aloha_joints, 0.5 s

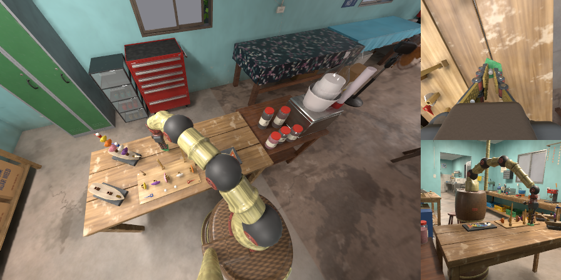R joints -31 57 20 55 0 47 -52, 679 398 87, 1 1 -100, 99 -13 1, 11. Torso joints 346. Base. Camera 49 183 1025, 54 -13 -83, -23 -97 1
[-0.547, 0.989, 0.342, 0.965, 0.006, 0.829, -0.902, 0.09, 0.346, 0.000, 0.000, 0.000]

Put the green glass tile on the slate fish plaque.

[-0.377, 0.787, 0.456, 1.192, 0.001, 0.700, -1.191, 0.00, 0.346, 0.000, 0.000, 0.000]
